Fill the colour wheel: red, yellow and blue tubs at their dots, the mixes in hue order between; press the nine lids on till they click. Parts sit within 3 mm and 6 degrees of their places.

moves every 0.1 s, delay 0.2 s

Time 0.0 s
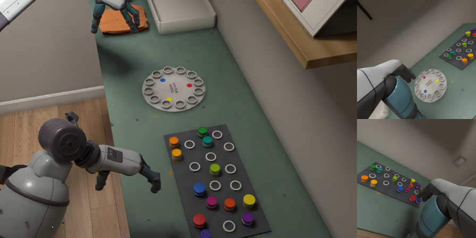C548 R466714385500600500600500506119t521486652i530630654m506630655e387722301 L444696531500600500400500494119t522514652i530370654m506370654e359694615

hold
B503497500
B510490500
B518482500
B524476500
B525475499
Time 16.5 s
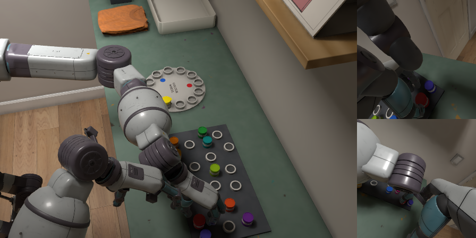C548 R479714373500600500600500506119t521486652i530630654m506630655e400722289 L515753381500600500402500520043t521474653i534410654m509410654e447708495

L500514500t500498500i500501500m500502500
L500511500t500495500i500505500m500505500
L500507500t500495500i500508500
L500503500t500495500i500505500m500505500
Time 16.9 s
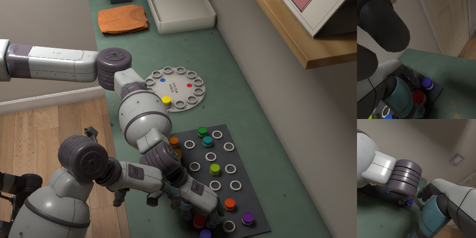C548 R480715373500600500600500506119t521486652i530630654m506630655e400722289 L515759382500600500402500520042t521473653i534410654m509411654e446711495

Lt500496500i500505500m500505500
L500500500t500496500
Lt501490498i499505499m500504499
Lt502479494i498510497m500508496
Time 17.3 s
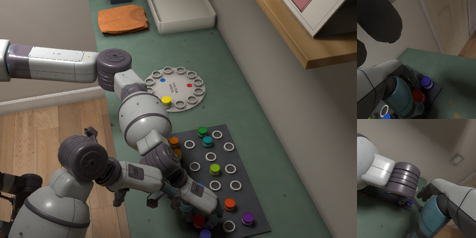C548 R479714373500600500600500506119t521486652i530630654m506630655e400722289 L515760382500600500402500520030t521468653i534417655m509417655e446712495

L500499500t502476493i498511497m500510496
L500490500t502481494i499510497m500508496e501492500
L500479501i499511497m500509497e501486501
L500469507t501483495e501483506
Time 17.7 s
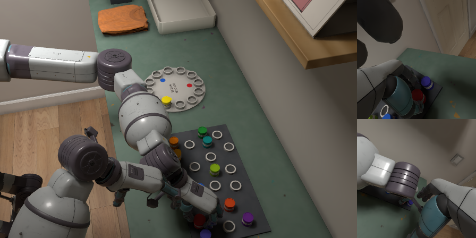C548 R479715373500600500600500506119t521486652i530630654m506630655e400722289 L515759382500600500402500520027t522465653i533418654m509418654e446712495

L500467516500499500500t501483496i499510498m500508498e501483513
L501475532t501484496e499489528
L502486546500498501500e496496541
L502495554500498501500t501485497i498508498m499507498e494499547
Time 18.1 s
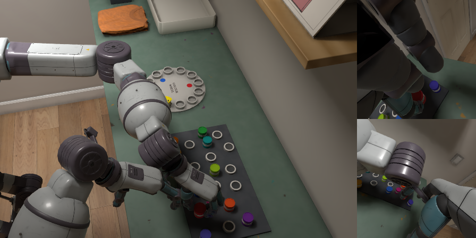C548 R479715373500600500600500506119t521486652i530630654m506630655e400722289 L515747386501600500402501519027t521466653i534418655m509418654e447706498

L502499554t501487497i498507498m499506498e492501547
L502499553500499500500t501488497m500505498e490502546
L502500553500498501500t501489497i499506498e488502545
L501500554500498501500t501490498m500504499e487502543
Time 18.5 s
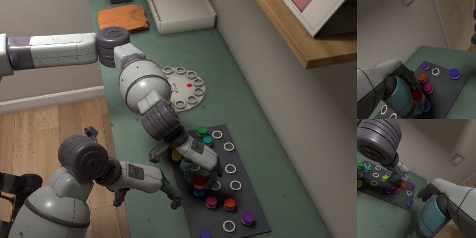C548 R480714373500600500600500506119t521486652i530630654m506630655e400722289 L516744409501600500402501517027t521466653i534418655m508418654e444705517

L502500554500498501500e485502542
L502500554t502488498e484502540
L502500553500498500500t502487497m500505498e482501540
L501500553501498500500e481501538
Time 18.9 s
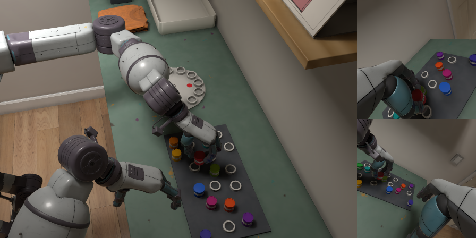C548 R479714373500600500600500506119t521486652i530630654m506630655e400722289 L517744432500600500401500514028t521467653i534418654m509418655e438706536

L502500554501498501500t501489497e481500535
L502500553500498501500e479500535
L502500553e477501535
L501499553500499500500t501488497e476501534
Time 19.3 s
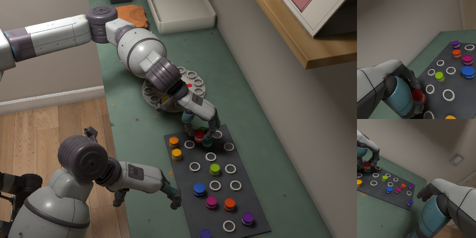C548 R479715373500600500600500506119t521486652i530630654m506630655e400722289 L518745455500600500401500512028t522466653i534418654m509418654e430706553

L501500554500498501500t501486497i499507498m500506498e476499532
L502500553500498501500
L502500553501498500500
L501501554501498500500
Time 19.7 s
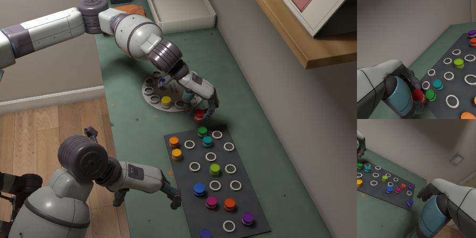C548 R479715373500600500600500506119t521486652i530630654m506630655e400722289 L518744479500600500400500510027t522466653i534418654m509419654e420706568

L502500554500498500500e475498525
L502499554500498500500e474497524
L501499553500498500500e476498521
L501500553e476499520
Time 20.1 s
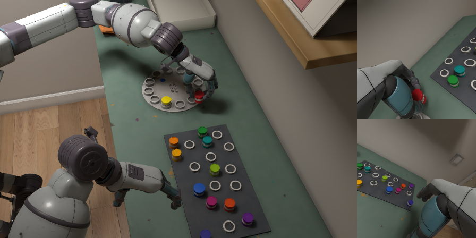C548 R479714373500600500600500506119t521486652i530630654m506630655e400722289 L519745502500600500400500507027t522466653i534418654m509418654e409707579

L502503553500498500500e479500517
L502505553500498500500e479500516
L501509550500498500500
L501517535
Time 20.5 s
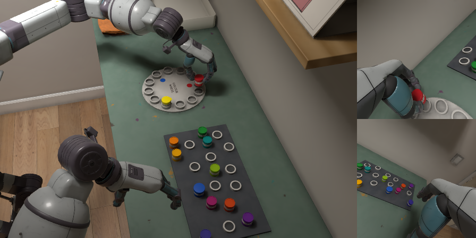C548 R479715373500600500600500506119t521486652i530630654m506630655e400722289 L520745525500600500400500504027t522466653i534418654m509418654e399706588

L501523518
L501521506
L500514501
L500506500
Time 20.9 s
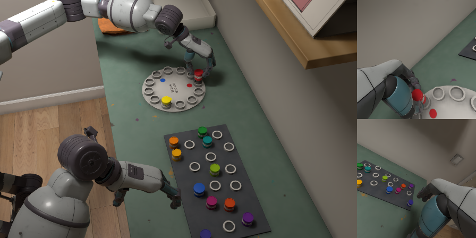C548 R479714373500600500600500506119t521486652i530630654m506630655e400722289 L520753538500600500400500503027t522466653i534418654m509418654e393709592

hold
hold
hold
L500501499
L500501499
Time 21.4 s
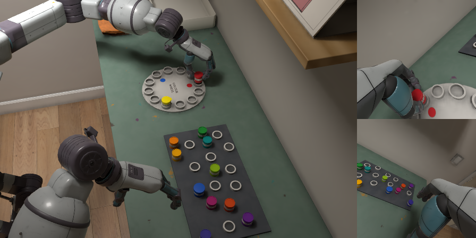C548 R479714373500600500600500506119t521486652i530630654m506630655e400722289 L520755538500600500400500503027t522466653i534418654m509418654e392710593

L500502499
L500504500
L500506500
L500506500
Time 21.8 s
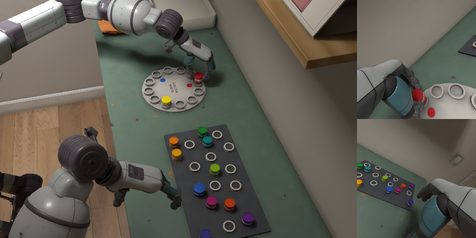C548 R479714373500600500600500506119t521486652i530630654m506630655e400722289 L520756538500600500400500503027t522466653i534418654m509418654e392711592

L500506500
L500505500
L500504500
L500502500
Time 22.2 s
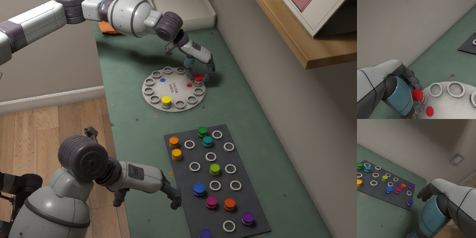C548 R479715373500600500600500506119t521486652i530630654m506630655e400722289 L520759538500600500400500503027t522466653i534418654m509418654e392712592

L500501500
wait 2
Lt500492498i500505499m500504499
Lt500498500i500501500m500501500
Lt500501500i500499500m500499500
hold
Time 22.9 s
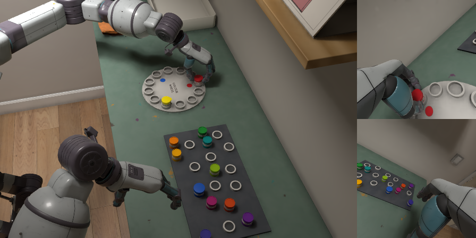C548 R479714373500600500600500506119t521486652i530630654m506630655e400722289 L520759538500600500400500503027t522466653i534418654m509418654e392712592

Lt500501500i500499500m500499500
Li500499500m500499500
Lt500504500i500496500m500496500
Lt500505500i500494500m500493500
Li500496500m500495500
Lt500502500
